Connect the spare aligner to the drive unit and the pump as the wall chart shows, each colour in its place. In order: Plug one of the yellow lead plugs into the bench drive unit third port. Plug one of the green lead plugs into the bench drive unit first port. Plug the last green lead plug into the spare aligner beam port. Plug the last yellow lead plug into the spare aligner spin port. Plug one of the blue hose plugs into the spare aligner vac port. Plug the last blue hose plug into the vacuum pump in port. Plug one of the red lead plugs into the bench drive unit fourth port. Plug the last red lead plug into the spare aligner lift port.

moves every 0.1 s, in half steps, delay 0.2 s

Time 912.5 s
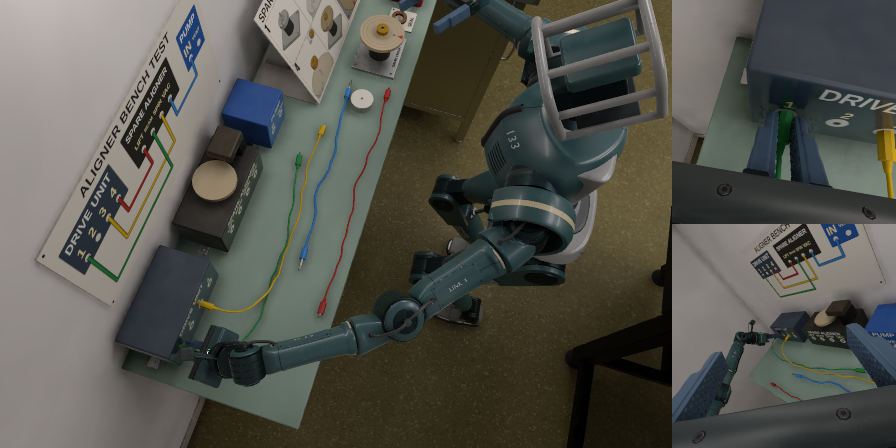C568 R541711443418513444453539579110e580764517 L426795293429567521529500596013e534764308

L502496498500500500516
L500496498
hold
hold
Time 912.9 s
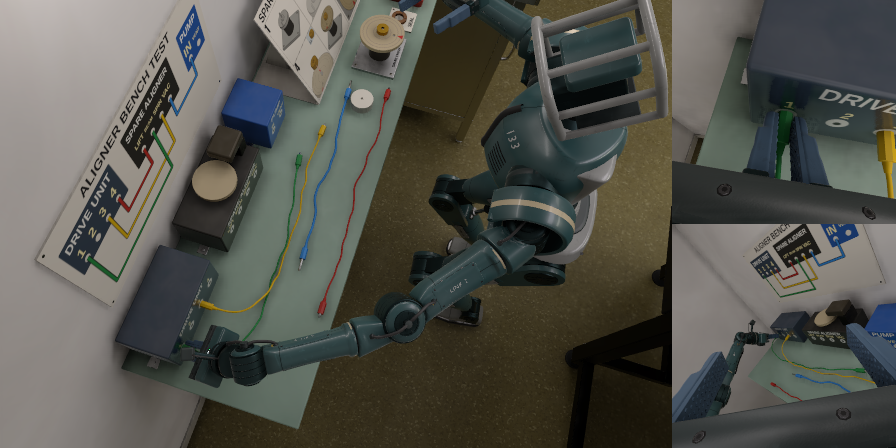C568 R541711443418513444453539579110e580764517 L426795293429567521528500596016e535764308

hold
hold
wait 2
L516486498
L534470500500502502500
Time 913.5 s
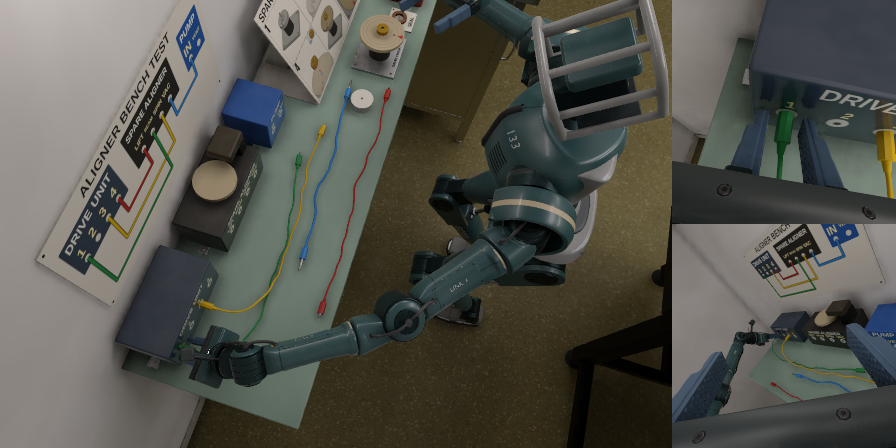C568 R541711443418513444453539579110e580764517 L426795293429567521528500596029e534763308

L554466524500512502500
L564472558502524502500
L560486584502530500500
L554496598502534500500
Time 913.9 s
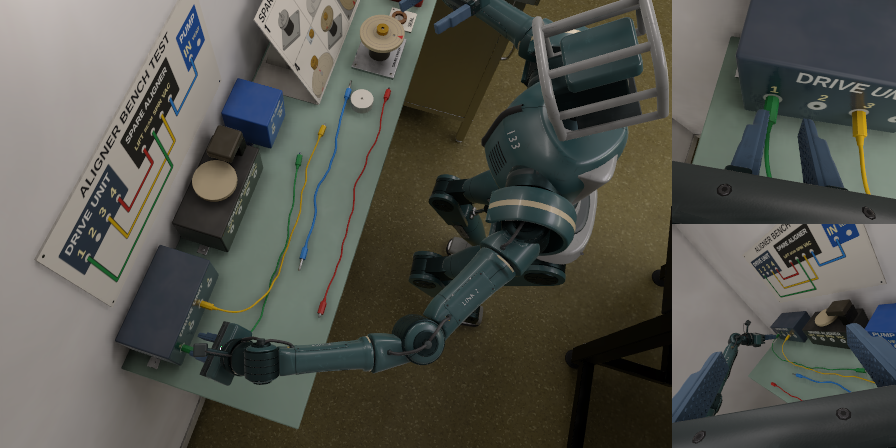C568 R541711443418513444453539579110e580764517 L434789296430566525534501594029e543765298

L548502604504536502500
L548504604504536502500
L548504604504536502500
L548502604502538502500e506498496
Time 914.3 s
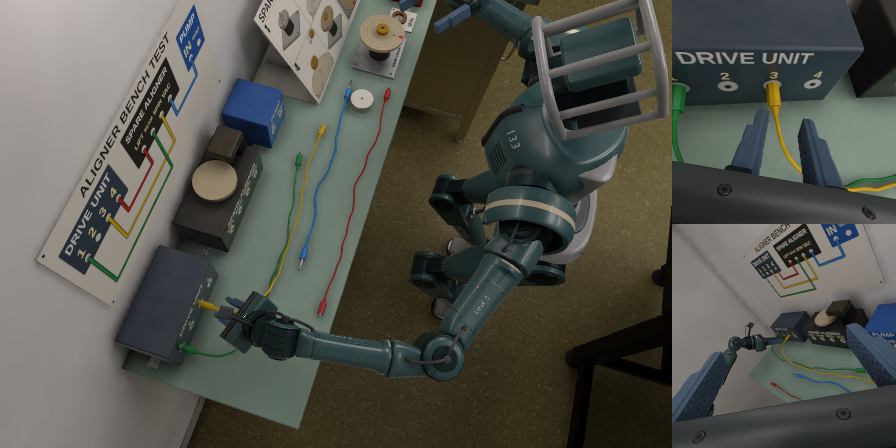C568 R541711443418513444453539579110e580764517 L445788317437565542556501583029e552766290

L548500602502536502500
L548500602504536502500
L548502602504536500500
L548504600502536500500
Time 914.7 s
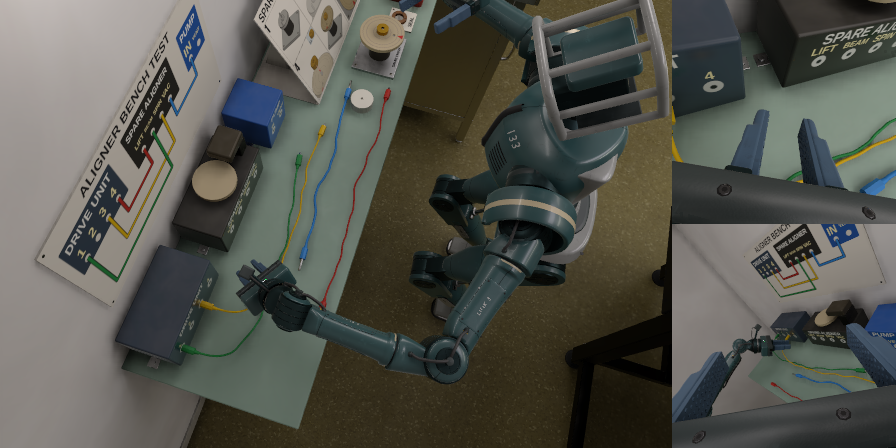C568 R541711443418513444453539579110e580764517 L455789339449564558575501566029e554766288

L550502600504536502500
L550502600504534502500
L550502600502534500500
L550502598502536500500
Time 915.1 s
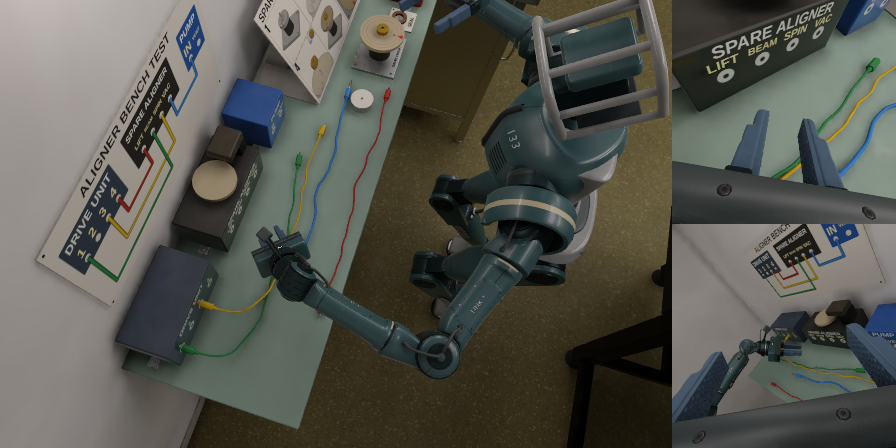C568 R541711443418513444453539579110e580764517 L466790361466562570590500543029e551769291

L548502598504534500500
L544508594504532500500
L538520590502528502500
L528530584502520500500
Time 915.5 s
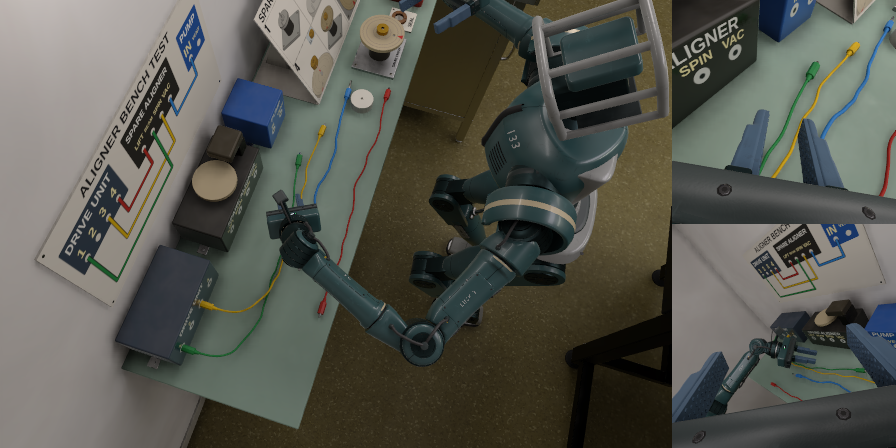C568 R541711443418513444453539579110e580764517 L476791383485561578598500519029e545773298

L516534564502510500500e480516530
L504532542
L500518520
L500506506500500500500
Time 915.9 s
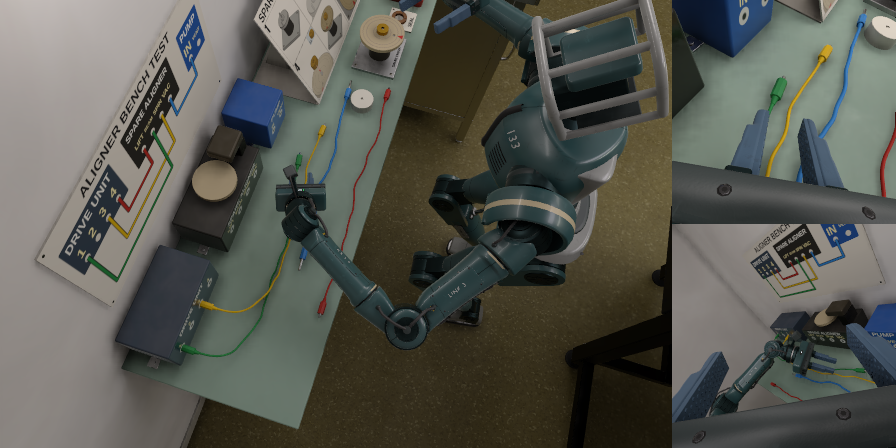C568 R541711443418513444453539579110e580764517 L481797399494560580600500507029e539778306

hold
hold
L496504516500502500493
L492508536
L488510552500504500500
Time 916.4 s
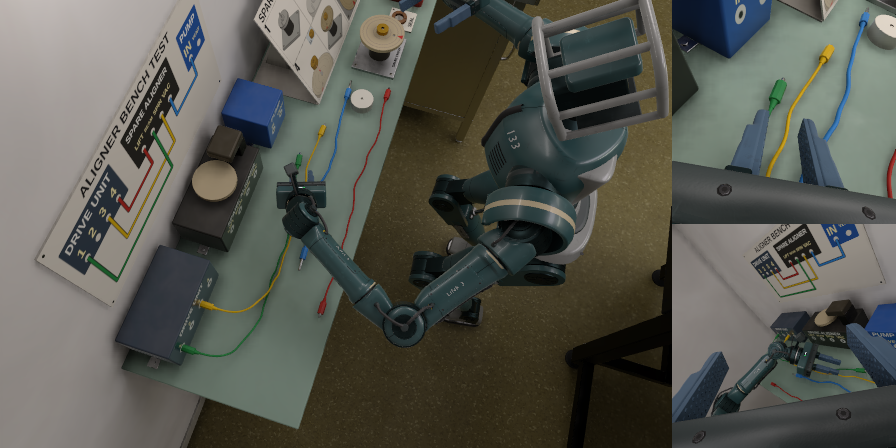C568 R541711443418513444453539579110e580764517 L481799401494560580600500507029e539779307

L486512554500504500500
L490520546
L494526532500502500500
L496526518
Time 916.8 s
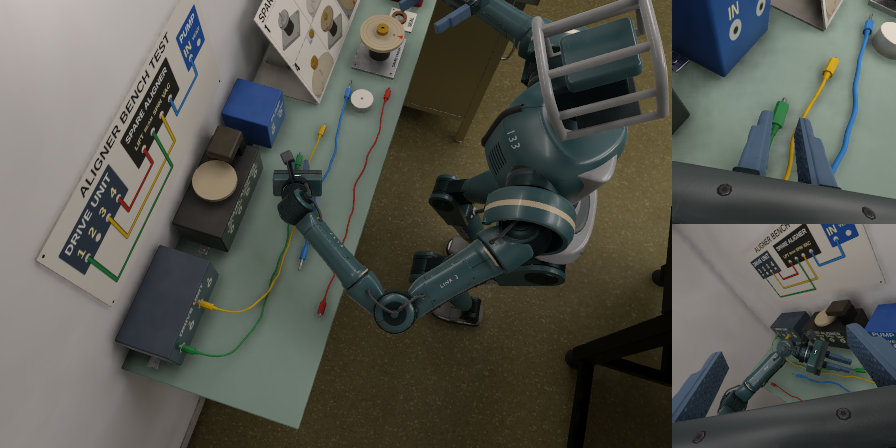C568 R541711443418513444453539579110e580764517 L479801410497560580600500504022e534781316

L498524510
L500516504
hold
hold
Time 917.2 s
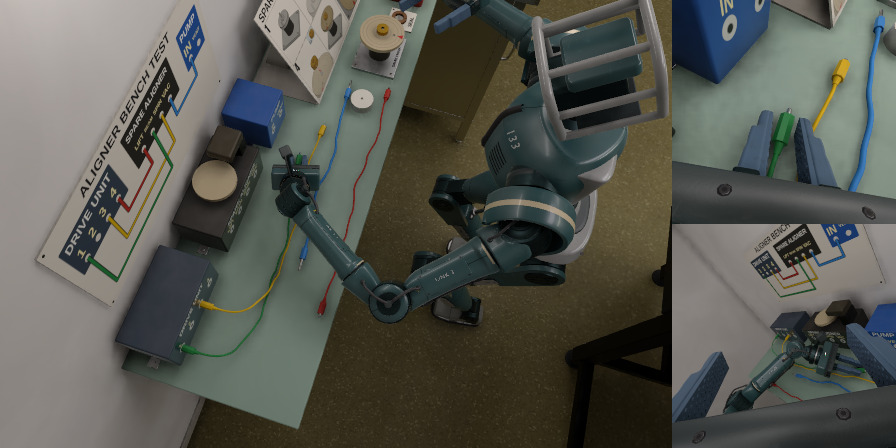C568 R541711443418513444453539579110e580764517 L478806415498560580600500503022e533783320

L500502500500500500478
hold
hold
hold
